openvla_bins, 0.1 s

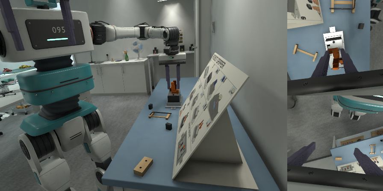R -260 -143 471, 10 94 32, 62 -31 72, 128. L 155 -47 893, 10 94 32, -97 1 26, 37. Base. Camera 351, -10 -94 -32

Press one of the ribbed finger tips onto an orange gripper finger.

128 128 128 128 128 128 255 128 123 126 128 128 128 73 128 128 128
